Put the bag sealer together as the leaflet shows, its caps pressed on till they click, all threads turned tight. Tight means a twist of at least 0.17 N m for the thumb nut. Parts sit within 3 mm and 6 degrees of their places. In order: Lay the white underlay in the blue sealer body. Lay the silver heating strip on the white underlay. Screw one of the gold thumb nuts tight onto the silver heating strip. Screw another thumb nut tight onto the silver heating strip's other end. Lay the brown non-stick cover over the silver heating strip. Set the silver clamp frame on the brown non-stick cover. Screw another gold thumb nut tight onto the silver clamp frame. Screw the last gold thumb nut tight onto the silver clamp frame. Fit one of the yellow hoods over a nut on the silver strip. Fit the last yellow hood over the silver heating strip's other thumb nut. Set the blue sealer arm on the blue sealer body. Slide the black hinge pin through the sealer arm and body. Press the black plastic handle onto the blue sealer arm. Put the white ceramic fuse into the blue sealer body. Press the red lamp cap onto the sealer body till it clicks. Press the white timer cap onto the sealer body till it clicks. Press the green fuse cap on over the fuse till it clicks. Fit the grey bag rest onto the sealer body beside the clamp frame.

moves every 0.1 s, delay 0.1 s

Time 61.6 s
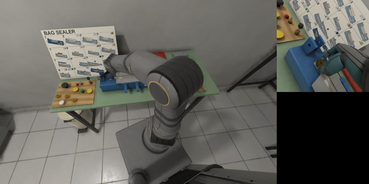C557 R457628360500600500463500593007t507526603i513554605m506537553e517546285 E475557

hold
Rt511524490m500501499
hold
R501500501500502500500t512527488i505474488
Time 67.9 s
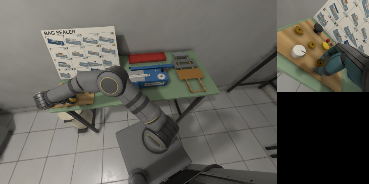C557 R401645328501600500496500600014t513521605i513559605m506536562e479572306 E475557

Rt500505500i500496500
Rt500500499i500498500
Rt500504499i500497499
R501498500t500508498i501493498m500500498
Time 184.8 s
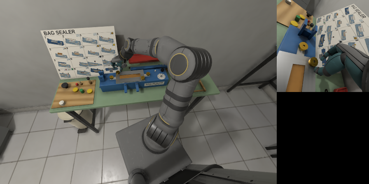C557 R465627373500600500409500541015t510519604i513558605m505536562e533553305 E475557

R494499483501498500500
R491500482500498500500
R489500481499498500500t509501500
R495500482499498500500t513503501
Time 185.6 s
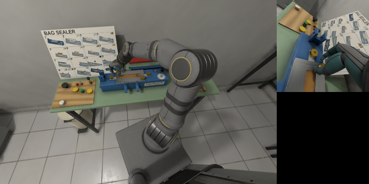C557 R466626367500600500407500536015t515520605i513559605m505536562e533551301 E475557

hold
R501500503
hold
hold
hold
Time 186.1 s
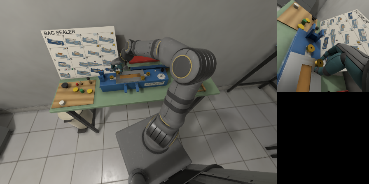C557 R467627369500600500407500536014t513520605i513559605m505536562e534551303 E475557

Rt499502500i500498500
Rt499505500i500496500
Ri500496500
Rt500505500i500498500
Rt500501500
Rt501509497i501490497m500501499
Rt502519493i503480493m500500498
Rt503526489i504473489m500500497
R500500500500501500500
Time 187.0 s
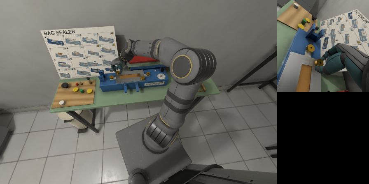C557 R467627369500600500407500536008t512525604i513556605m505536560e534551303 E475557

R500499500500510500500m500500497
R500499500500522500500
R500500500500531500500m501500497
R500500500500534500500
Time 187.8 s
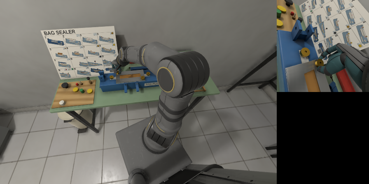C557 R467627369500600500441500580005t507527603i519554605m505536554e520546289 E475557

R501499501500524500500
R502499501500514500500t512525489i502476490m500501499
R502499501
hold
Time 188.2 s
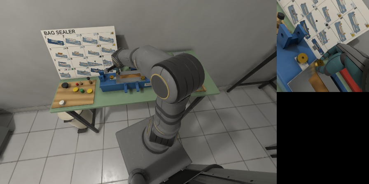C557 R467627369500600500463500593008t510525604i516554605m505537553e519546287 E475557

hold
R500500500500509500500t511526489i500476489
R500500500500518500500t511531485i501471485
R500500500500526500500t512532484i502470484
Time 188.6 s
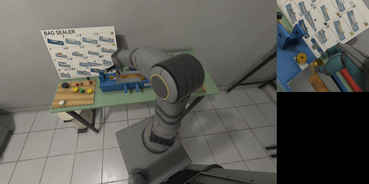C557 R467627369500600500468500595008t510526604i516555605m505537553e518546287 E475557

R501499501500528500500i504470485
R501499501500529500500
R501499501500527500500t513532483
R501499501500520500500
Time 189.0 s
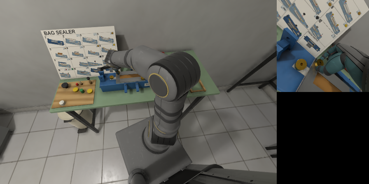C557 R467627369500600500500500600008t510525604i514554605m505537553e517547291 E475557

hold
hold
hold
Rt512526489i503477490
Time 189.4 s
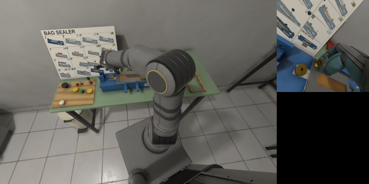C557 R467627369500600500512500599008t510525604i514554605m505537553e517547292 E475557

Rt504509498i500492498
Rt500499500i501500500
Ri501502500
R499500500500500500500t498499500i501502500
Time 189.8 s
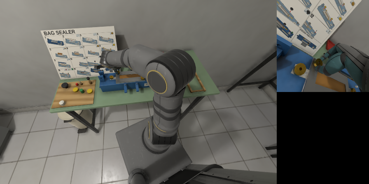C557 R467626369500600500513500599011t511523604i513555605m505537553e517547292 E475557

Rt500499500i501502500
R500500500t501494499i501505500m500500502
Rt502493500i500508500m500499505
Ri499506500m500500505
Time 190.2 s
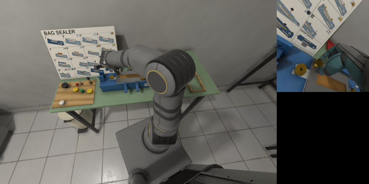C557 R467626369500600500513500599016t510520604i514560605m505537554e517547292 E475557

Rt502498500i499502500m500500505
Ri499499500m500500505
Rt501500500
hold
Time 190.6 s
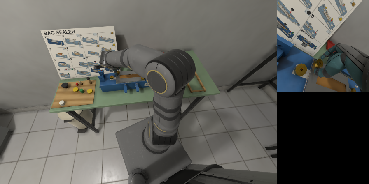C557 R467627369500600500513500599021t512516604i513563605m505537560e517547292 E475557

Rm500500501
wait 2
R500491500t501494500i500506500
R498480499t501492500i500508500
R487468494500499500500t500492500
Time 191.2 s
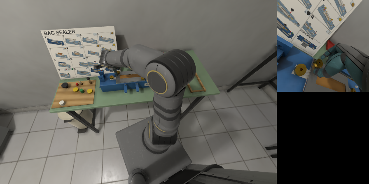C557 R467624369500600500513500599027t513512604i513567605m505537562e517547291 E475557

R475463487500498500500
R460467480
R451476475500498500500
R446488473500498500500
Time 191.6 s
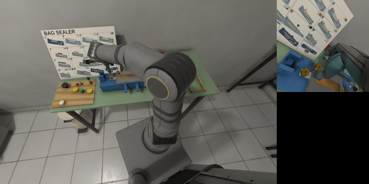C557 R455613363500600500511500599033t513507604i513571605m505537562e515547290 E475557

R444497472500497500500
R446507473e479513531
R448518473499498500500
R456532477499498500500
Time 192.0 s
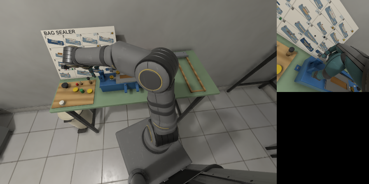C557 R434615352500600500508500600034t513507604i513571605m505537562e508551300 E475557

R463544481500497501500
R471552486
R477553488500498501500
R483544492500498500500
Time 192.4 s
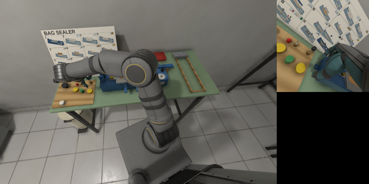C557 R424630347500600500506500600034t513507604i513571605m505537562e499558307 E475557

R489531494
R494516497
hold
hold
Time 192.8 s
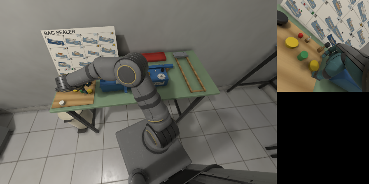C557 R421639345500600500505500600034t513507604i513571605m505537562e494561309 E475557

hold
R501506500t500504500i500497500
R501513500t500506500i500494500
R501517500t500506500e497507507
R500515501t500505500i500495500
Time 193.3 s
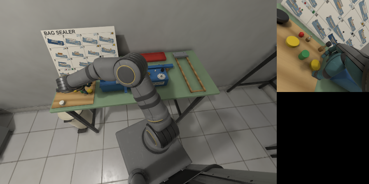C557 R421641345500600500505500600028t513511604i513567605m505537562e493562310 E475557

R501509501t500504500i500495500
Rt500504500
Rt500504500i500496500
Ri500496500
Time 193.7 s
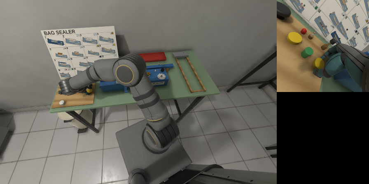C557 R421645345500600500505500600019t513516604i513561605m505537562e493563311 E475557

Rt500504500i500496500
Rt500501500i500498500
R500500500t500505499i500495499m500500499
R500498500t501509498i501491498m500500497
R501489500500498500500t501510498i501490498
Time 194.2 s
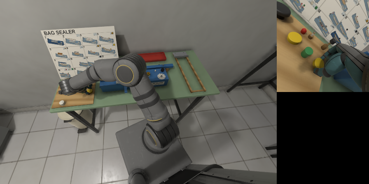C557 R421645345500600500505500600018t513518604i513559605m505537561e493563311 E475557

R502476501500496500500t500511498i501489497m500500497
R507458503500490501500m500500497
R512445506499485500500
R519437508500481500500t501511498i501490498m500500497
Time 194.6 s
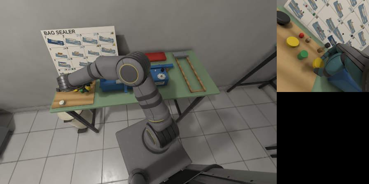C557 R423633346500600500495500600017t512518604i513559605m505537557e500557307 E475557

R525437510500480500500
R534444514500479500500
R544454518499479500500m500500498
R554474521499479499500
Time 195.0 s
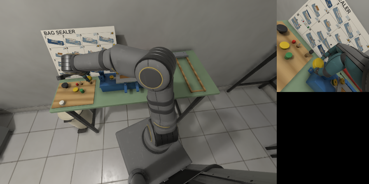C557 R434613350500600500470500596017t513518604i512559605m505537555e514548294 E475557

R559493523500479499500
R557515524500480500500m500501499
R550527522501481501500
R534532516500485500500
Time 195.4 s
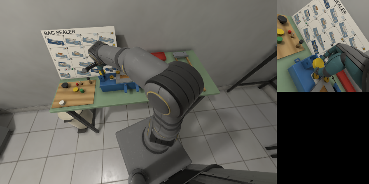C557 R453615358500600500448500586017t513518604i512559605m505537553e516545279 E475557

R520529509500489500500
R508519503500493499500
hold
R500502500
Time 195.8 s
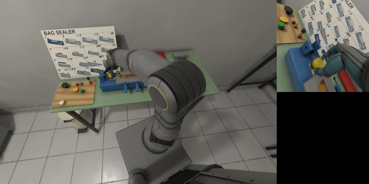C557 R458622360500600500439500579017t513518604i512559605m505538553e517545282 E475557

hold
hold
R501503500500500501500
R501506500500500502500
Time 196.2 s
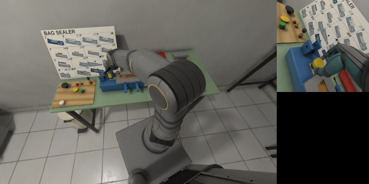C557 R458623360500600500439500579017t513518604i512559605m505538553e517545282 E475557

R501507500
R501506500
R500504501
R500503502
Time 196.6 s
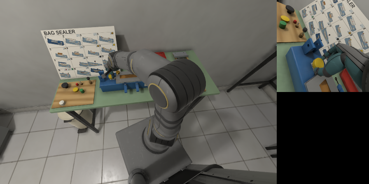C557 R458625360499600500439499579017t513518604i512559605m505538553e517545283 E475557

R500504502
R500506501
hold
hold
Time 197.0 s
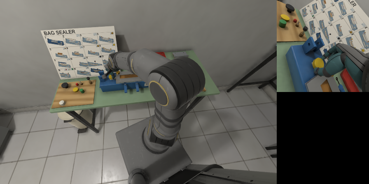C557 R458627360499600500439499579017t513518604i512559605m505538553e518545284 E475557

hold
Rt500508499i502492499
Rt500503500i501497500
Rt500499500i500501500
Rt500499500
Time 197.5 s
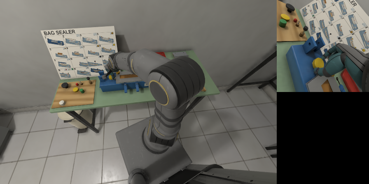C557 R458627360499600500439499579019t512517604i513560605m505538553e518545284 E475557

Rt500498500i499502500
Rt500498500i499502500
Rt500494500i500506500m500500501
Rt500496500m500499505
Rm500500505
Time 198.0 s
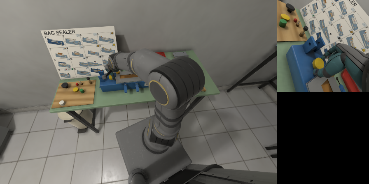C557 R458627360499600500439499579026t512513604i512566605m505537555e518545284 E475557

Rm500500505
Rm500500505
hold
hold
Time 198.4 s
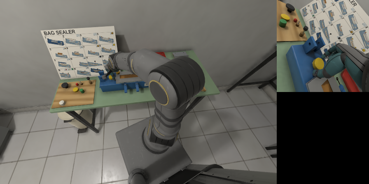C557 R458627360499600500439499579027t512512604i512567605m505537561e518545284 E475557

R501489500t500496500i500504500m500500501
R499477500
R490463499
R478457496
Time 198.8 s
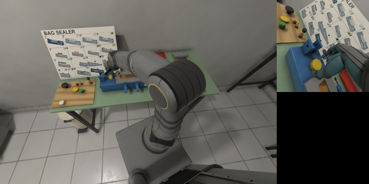C557 R457620360499600500439499579032t512509604i512570605m505537562e517545281 E475557

R459466493
R445480489
R436497488
R434507488500500500500
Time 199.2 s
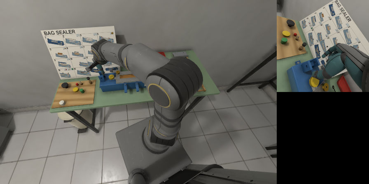C557 R440612356499600500439499579033t512508604i512571605m505537562e517546288 E475557

R436520489
R440531489
R444540489e462525538
R447543489
